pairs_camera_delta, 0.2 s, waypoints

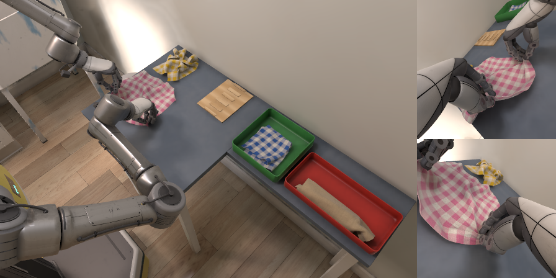R -238 -70 1212, 7 53 85, 56 -72 40, 0, tips 18 47 132, 25 62 135, 7 62 134, -11 60 132. L -367 -194 1242, 14 61 78, -97 23 -1, 0, tips 18 -45 134, 28 -58 136, 7 -56 135, -11 -51 131. Base. Camera 968, -7 -56 -83

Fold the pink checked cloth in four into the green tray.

R: position x=+0 y=-5 z=-9 rotation rx=+0.0 ry=+0.0 rz=+0.1 thumb thumb_x=+0 thumb_y=+10 thumb_z=-3 index index_x=-1 index_y=-9 index_z=-3 middle middle_x=+0 middle_y=-2 middle_z=-1 ring ring_x=+0 ring_y=-1 ring_z=+0 | L: position x=+0 y=+0 z=+0 grip=+1 thumb thumb_x=+2 thumb_y=-23 thumb_z=-10 index index_x=-5 index_y=+15 index_z=-7 middle middle_x=-1 middle_y=+8 middle_z=-3 ring ring_x=+0 ring_y=+0 ring_z=+0 | base forward=+0 left=+0 turn_left=+0.0
